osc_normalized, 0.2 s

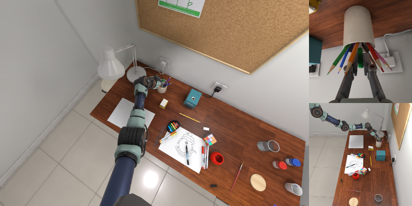R 650 203 878, 68 -20 -71, 32 95 3, 12. Base. Camera 248 28 1580, 31 18 -93, 50 -86 0

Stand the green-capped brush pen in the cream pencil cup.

[-0.003, 0.004, -0.001, 0.000, 0.000, 0.000, 0.86, 0.000, 0.000, 0.000]
